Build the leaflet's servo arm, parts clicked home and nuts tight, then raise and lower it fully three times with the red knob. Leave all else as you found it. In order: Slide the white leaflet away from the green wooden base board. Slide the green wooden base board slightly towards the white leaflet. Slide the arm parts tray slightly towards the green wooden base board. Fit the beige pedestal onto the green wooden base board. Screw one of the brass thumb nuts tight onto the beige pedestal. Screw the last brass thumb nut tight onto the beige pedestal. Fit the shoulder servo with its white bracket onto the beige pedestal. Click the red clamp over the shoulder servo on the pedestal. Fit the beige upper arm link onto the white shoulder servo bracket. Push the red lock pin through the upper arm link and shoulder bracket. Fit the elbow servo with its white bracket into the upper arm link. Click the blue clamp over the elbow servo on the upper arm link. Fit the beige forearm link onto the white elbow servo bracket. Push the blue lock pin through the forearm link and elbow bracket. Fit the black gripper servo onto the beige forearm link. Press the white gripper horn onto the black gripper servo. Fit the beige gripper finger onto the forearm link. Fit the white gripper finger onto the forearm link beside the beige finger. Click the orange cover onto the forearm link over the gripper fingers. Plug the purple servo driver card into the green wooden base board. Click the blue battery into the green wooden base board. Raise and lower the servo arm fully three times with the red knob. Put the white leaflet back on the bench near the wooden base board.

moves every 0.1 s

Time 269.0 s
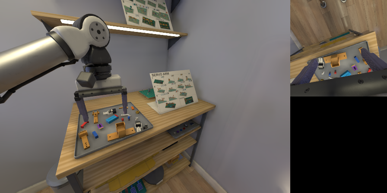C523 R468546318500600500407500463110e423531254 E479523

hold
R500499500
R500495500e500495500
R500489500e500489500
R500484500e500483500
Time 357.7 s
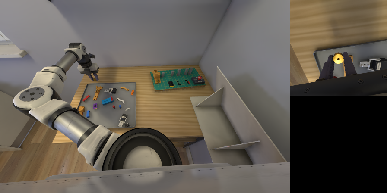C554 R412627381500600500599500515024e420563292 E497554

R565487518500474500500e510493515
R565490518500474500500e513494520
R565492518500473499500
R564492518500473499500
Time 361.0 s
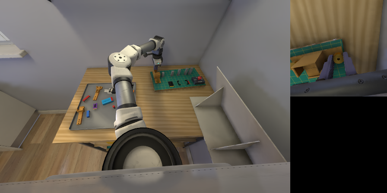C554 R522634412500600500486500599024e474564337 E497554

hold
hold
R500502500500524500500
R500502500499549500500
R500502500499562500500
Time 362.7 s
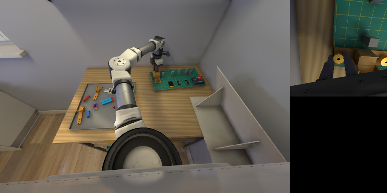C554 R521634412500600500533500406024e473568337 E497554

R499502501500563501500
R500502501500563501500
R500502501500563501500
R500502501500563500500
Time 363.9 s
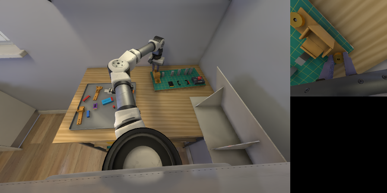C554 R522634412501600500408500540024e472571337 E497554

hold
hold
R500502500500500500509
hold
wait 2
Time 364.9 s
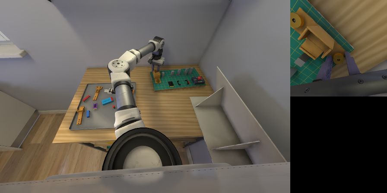C554 R522634412501600500408500539033e472571337 E497554

R500498501500455500500
R500498501500442500500
R500499500500440500500
R500500500500440500500
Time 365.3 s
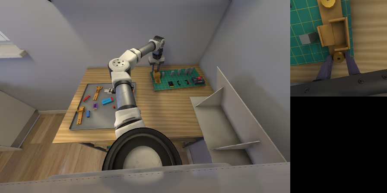C554 R522634412500600500405500470033e473570337 E497554

R500501500501440500500
R499500500501440500500
R499500500500440499500
R499500500500440499500
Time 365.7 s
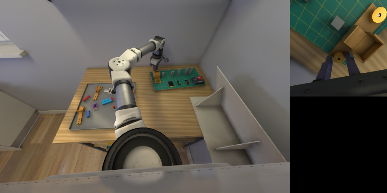C554 R521634412499600500459500409033e473569337 E497554

R500500500500440499500
R500500500501440500500
R500500500501440500500
R500500499500440500500
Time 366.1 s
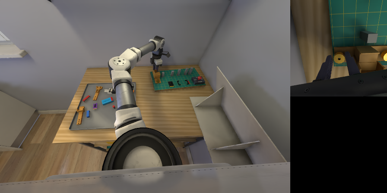C554 R521634412499600500541501409033e473568337 E497554

R500500499500440499500
R500500500500440499500
R500500500500440500500
R500500500500439500500
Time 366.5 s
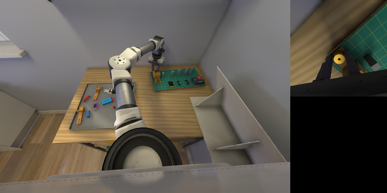C554 R521634412500600499596500471033e474567337 E497554

R500500499500439500500
R500500499500440500500e499500499
R501500500501440500500
R501500500501440500500
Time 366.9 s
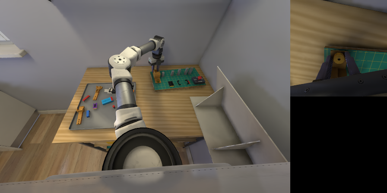C554 R521634412500600499585500552033e474566337 E497554

R500499500500440500500
R500500500500440499500
R501500500500440499500
R501500500500440500500
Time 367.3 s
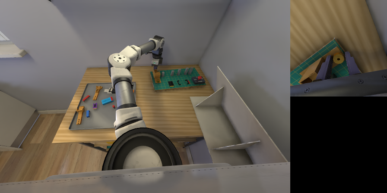C554 R522633412501600500517500598033e473564337 E497554

R500500500500444500500
R500500501500463500500
hold
hold
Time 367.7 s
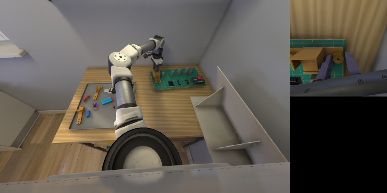C554 R522633412501600500464501593033e474563337 E497554

R500500499500500500500
hold
R500500500
R500500500500500500467
hold
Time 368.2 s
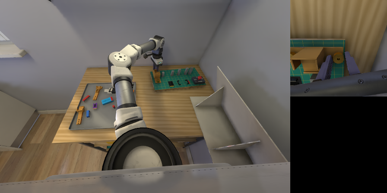C554 R522633412501600500464500593033e474563337 E497554

R500500500
hold
hold
hold
R500500500500504500500
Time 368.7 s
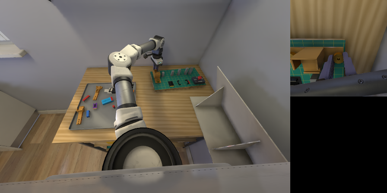C554 R522633412501600500464501593023e474563337 E497554

R500500500500524500500
R500501500500545500500
R500501500500557500500
R499501500500560500500
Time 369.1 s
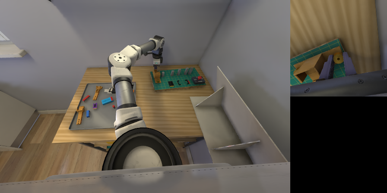C554 R522633412501600499515500599023e474564337 E497554

R499501500500561501500
R499501500500560501500
R499501500500560501500
R499501500500560501500
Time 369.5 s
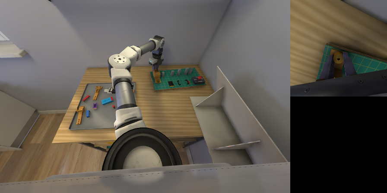C554 R522633412500600499584500554023e473566337 E497554

R499501500499560501500
R499501500499560501500
R499501500500560501500
R499501501500560501500
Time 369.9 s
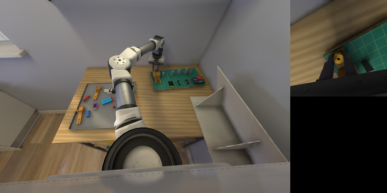C554 R521633412500600499596500473023e473567337 E497554

R499501501500560501500
R499501501500561501500
R499501501500561501500
R499501501500560501500
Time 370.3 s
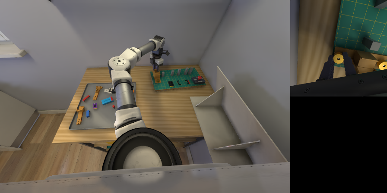C554 R521633412500600500543500410023e473568337 E497554

R499501501500560501500
R500501501500560501500
R500501501500560501500
R500501501500560501500
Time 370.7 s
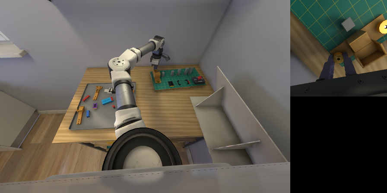C554 R521633412500600500461500408023e473569337 E497554

R500501501500560500500
R500501501500560500500
R500501501500560501500
R500501500500560501500
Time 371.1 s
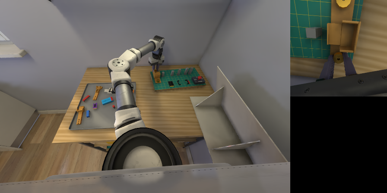C554 R522633412500600500405500468023e473570337 E497554

R500501500500560500500
R500501500500557500500
R500501500500537501500
R500501500500515500500
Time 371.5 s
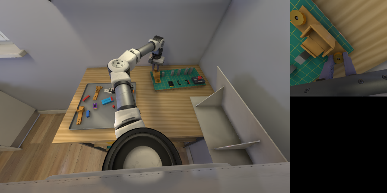C554 R522633412501600500408501539023e472570337 E497554

R500501500500503500500
hold
hold
R500501500500499500510
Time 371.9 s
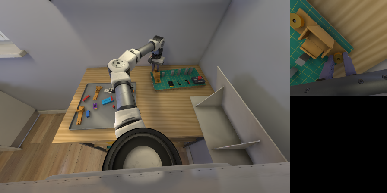C554 R522633412501600500409501541023e472570337 E497554

hold
hold
hold
R501500500500496500500
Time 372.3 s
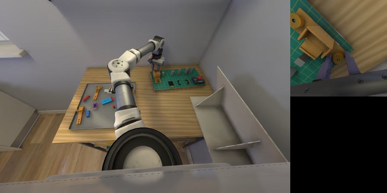C554 R522634412501600500409501541033e472571337 E497554

R501499500500477500500
R500499501500455500500
R500499501501443500500
R500500501501440500500
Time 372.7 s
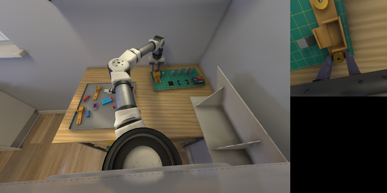C554 R522633412500600501402500480033e473570337 E497554

R500500500500440500500
R499500500500440499500
R499500500500440500500
R499500500500440500500
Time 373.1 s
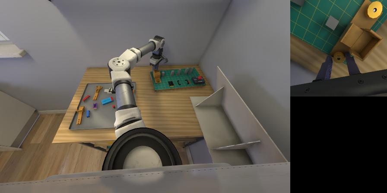C554 R521634412499600500450500414033e473569337 E497554

R500500500500440500500
R500500500501440499500
R500500500501440499500
R499500499500439500500
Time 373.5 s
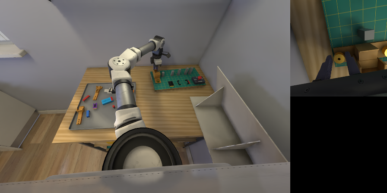C554 R521634412499600500531500405033e473568337 E497554

R500500499500439500500
R500500500500440500500
R500500500501440499500
R500500500501440499500
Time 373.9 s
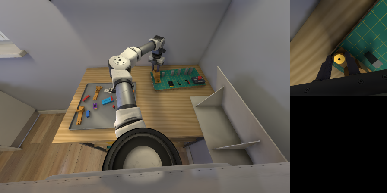C554 R521634412500600500592500461033e474567337 E497554

R500500499500440500500
R500500499500440500500
R501500500500440500500
R501500500500440500500
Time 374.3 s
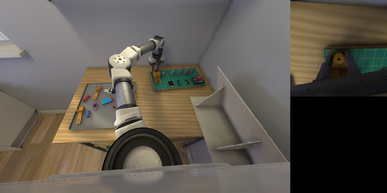C554 R521634412500600499590501543033e474566337 E497554

R501500500500440499500
R500500500501440499500e497500500
R500500500501440500500
R501500500500440500500
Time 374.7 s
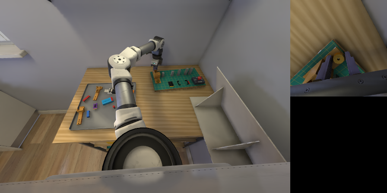C554 R522634412500600500528500596033e473566337 E497554

R501500500500440500500
R500499500500443499500
R500500500500463499500
R499500501500485500500
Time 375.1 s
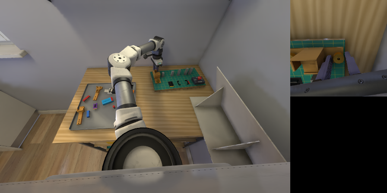C554 R522634412501600500465500594033e473564337 E497554

hold
R500500500
R500500499500500500467
hold
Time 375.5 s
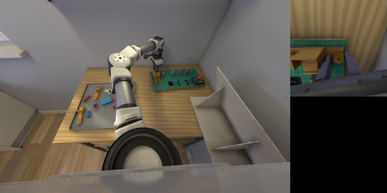C554 R522634412501600500464500593033e474564337 E497554

hold
hold
hold
hold
R500500500500504500500
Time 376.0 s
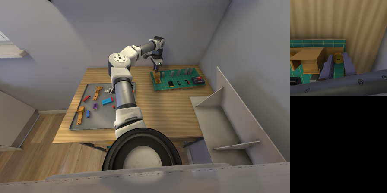C554 R522634412501600500464500593023e473564337 E497554

R500500500500524500500
R500500500500545500500
R500500500500557500500
R499500499500560501500
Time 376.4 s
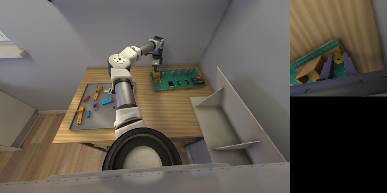C554 R522634412501600500526500597023e473565337 E497554

R499501500500561501500
R499501500499560501500
R499501500499560501500
R499501500500560501500
